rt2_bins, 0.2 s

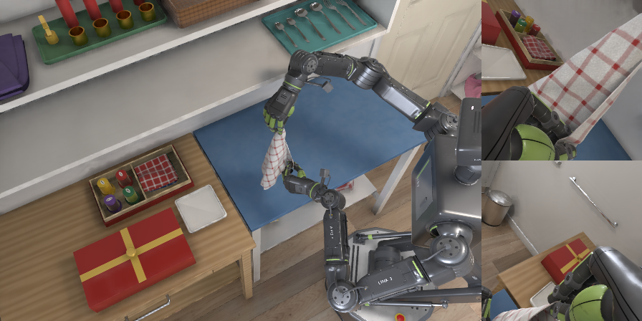R 574 -72 1188, 7 16 -98, 41 89 17, 0, tips 14 40 125, 22 49 125, 4 49 126, -13 47 122, -27 49 109. L 522 -76 982, 28 -90 -34, -94 -33 9, 0, tips 15 -36 126, 23 -50 125, 4 -48 126, -12 -47 122, -28 -49 109. Base. Camera 488 698 2206, 15 -52 -84, -97 -22 -4

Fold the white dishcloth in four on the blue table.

0 127 126 129 129 127 123 255 128 128 128 128 128 128 128 128 128 128 128 128 128 128 128 129 130 130 135 126 126 255 128 128 128 128 128 128 128 128 128 128 128 128 128 128 128 128 128 128
